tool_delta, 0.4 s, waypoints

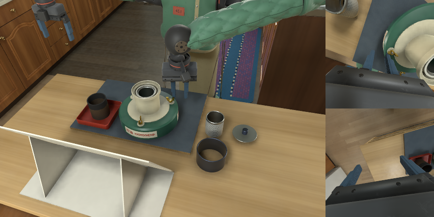R -438 439 917, 0 100 0, 94 0 -34, 110. L 26 568 677, 0 100 0, -100 0 6, 30. Camera 663, -4 68 73, 100 6 0

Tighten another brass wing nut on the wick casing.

R499500500500500500500 L512508489500500500499
